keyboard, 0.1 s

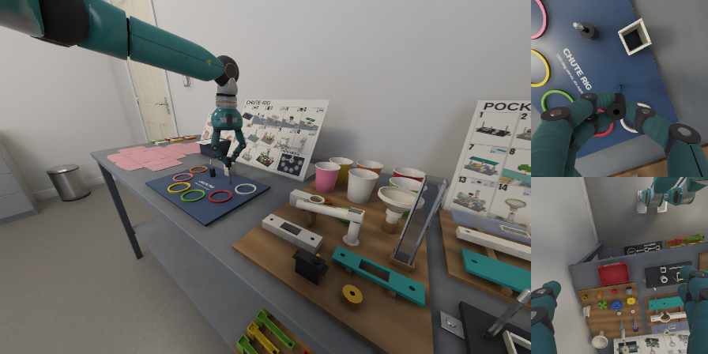R 358 -99 -208, 0 100 0, -70 0 72, 126, tips 0 -75 146, 12 74 147, -12 74 147. L -115 171 531, -4 100 -2, 93 4 36, 8, tips 0 13 145, 12 -13 146, -12 -12 146. Base. Head 46 24. Camera 271, 0 41 91, 100 0 0

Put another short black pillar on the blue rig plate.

L> f3 x8
